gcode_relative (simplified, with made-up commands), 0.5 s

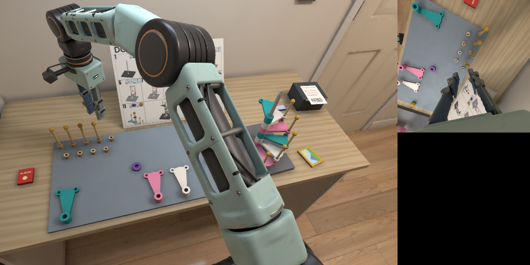R 671 122 174, -1 0 -100, 87 49 -1, 30. Base. Camera 62 152 770, 52 -37 -77, -47 -88 10

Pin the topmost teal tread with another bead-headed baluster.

G91 G1 X7.7 Y15.7 Z-19.9 A0.2 B0.0 C-0.6 S29.8
